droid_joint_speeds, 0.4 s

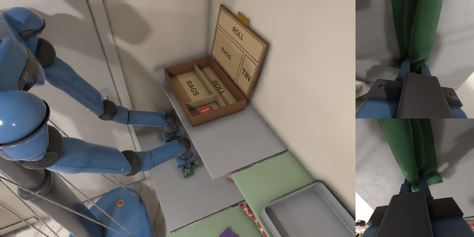R joints -22 26 40 -1 -65 -68, 520 -44 19, 2 0 -100, 100 0 2, 24. L joints -12 19 52 0 -69 -78, 515 128 19, 2 0 -100, -100 0 -2, 26. Torso joints 811. Base. Camera 303 -669 1196, 20 63 -75, 93 -36 -5

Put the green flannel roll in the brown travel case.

[-0.04, -0.28, 0.61, -0.06, -0.20, 0.08, 0.82, -0.02, -0.24, 0.51, -0.02, -0.14, 0.01, 0.80, 0.000, 0.000, 0.000, 0.000]
